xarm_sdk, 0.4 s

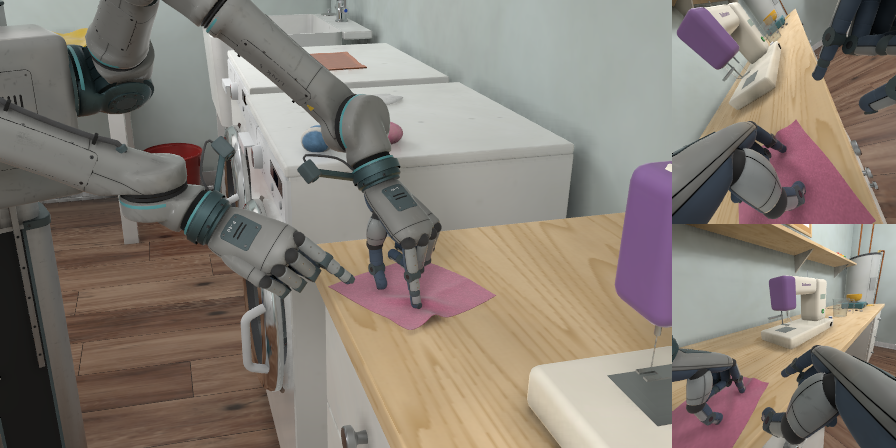R 567 278 870, 3 71 -70, 98 9 14, 21, tips 21 23 122, 21 90 123, 5 28 82, -8 26 73, -17 29 64. L 558 401 814, -3 1 -100, -99 -10 3, 19, tips 22 -26 122, 21 -91 122, 5 -28 82, -8 -26 73, -17 -29 64. Camera 1257 -141 1269, -78 50 -38, 54 84 -1
right.set_servo_cartesian([566.7, 278.2, 869.6, 168.4, -44.2, 103.7])
right.set_gripper_position(193)
right.move_thumb(21.3, 23.0, 122.3)
right.move_index(21.2, 89.9, 122.6)
right.move_middle(5.2, 28.5, 81.5)
right.move_ring(-8.5, 25.8, 72.8)
right.move_little(-17.3, 29.1, 64.2)
left.set_servo_cartesian([557.9, 401.5, 814.5, 178.4, 0.6, -84.0])
left.set_gripper_position(174)
left.move_thumb(21.7, -25.5, 122.0)
left.move_index(21.3, -90.8, 122.5)
left.move_middle(5.3, -28.4, 81.6)
left.move_ring(-8.4, -26.0, 72.6)
left.move_little(-17.2, -28.9, 64.0)

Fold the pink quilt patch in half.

right.set_servo_cartesian([567.2, 278.4, 869.2, 168.4, -44.1, 103.6])
right.set_gripper_position(192)
right.move_thumb(21.5, 22.7, 122.8)
right.move_index(21.3, 89.9, 123.1)
right.move_middle(5.2, 28.4, 81.4)
right.move_ring(-8.7, 25.7, 72.5)
right.move_little(-16.8, 29.5, 64.6)
left.set_servo_cartesian([548.0, 404.4, 811.5, 178.0, 0.6, -84.1])
left.set_gripper_position(191)
left.move_thumb(21.4, -23.2, 122.6)
left.move_index(21.3, -89.9, 123.1)
left.move_middle(5.3, -28.3, 81.4)
left.move_ring(-8.6, -26.0, 72.3)
left.move_little(-16.8, -29.0, 64.7)
